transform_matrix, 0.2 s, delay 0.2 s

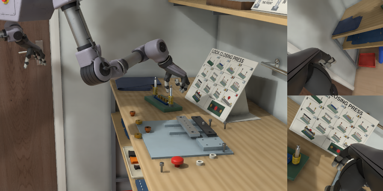R 489 -422 136, 7 10 -99, 81 -59 0, 47, tips 15 16 124, 23 77 125, 5 79 125, -11 40 66, -27 37 59. L 320 340 175, 0 0 -100, -100 0 0, 96, tips 15 12 123, 26 -105 124, 5 -106 125, -16 -106 122, -40 -102 103. Base. Camera -966 -1361 589, 76 59 -27, 61 -79 1
right matrix: 0.582 0.811 0.067 0.489 0.805 -0.586 0.095 -0.422 0.116 -0.002 -0.993 0.136; gripper: 0.047; thumb: 0.015 0.016 0.124; index: 0.023 0.077 0.125; middle: 0.005 0.079 0.125; ring: -0.011 0.040 0.066; little: -0.027 0.037 0.059
left matrix: -0.001 -1.000 0.001 0.320 -1.000 0.001 -0.001 0.340 0.001 -0.001 -1.000 0.175; gripper: 0.096; thumb: 0.015 0.012 0.123; index: 0.026 -0.105 0.124; middle: 0.005 -0.106 0.125; ring: -0.016 -0.106 0.122; little: -0.040 -0.102 0.103
base: 0.000 0.000 0.000

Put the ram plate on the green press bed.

right matrix: 0.642 0.766 0.046 0.427 0.766 -0.643 0.017 -0.504 0.043 0.024 -0.999 0.113; thumb: 0.015 0.016 0.123; index: 0.023 0.078 0.125; middle: 0.005 0.078 0.125
left matrix: 0.000 -1.000 0.001 0.320 -1.000 0.000 0.001 0.340 -0.001 -0.001 -1.000 0.175
